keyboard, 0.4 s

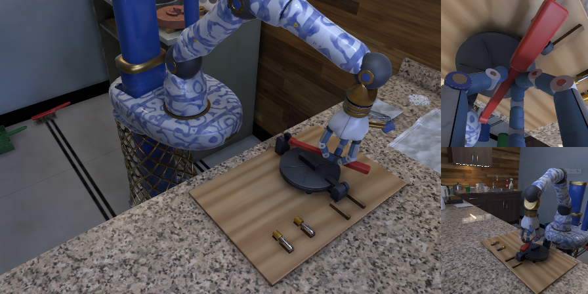R 292 626 683, -8 100 4, -59 -1 -81, 7, tips 0 -17 144, 6 7 141, -5 7 141. Base. Camera 1583, 0 66 75, 100 -1 0

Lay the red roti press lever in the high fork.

> a29 f8 w27 e18 x4
